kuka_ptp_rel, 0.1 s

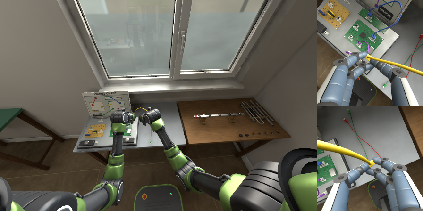R joints -30 14 104 10 -77 131, 571 27 966, 34 -19 -92, -32 -94 7, 0, tips 0 -9 144, 12 14 147, -12 -4 141. L joints -5 6 114 14 -82 123, 578 197 965, 28 30 -91, 57 -81 -9, 0, tips 0 7 143, 12 -15 148, -12 4 141. Torso joints 664. Base. Camera 112 -6 1668, 67 -5 -74, -7 -100 0

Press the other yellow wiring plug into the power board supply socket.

R: PTP_REL {A1 -0.12, A2 0.08, A3 -0.11, A4 -0.12, A5 0.02, A6 0.08}
L: PTP_REL {A1 0.16, A2 -0.02, A3 -0.01, A4 0.14, A5 0.01, A6 -0.11}
SET_base({forward 0.0, left 10.3, turn_left -0.01})
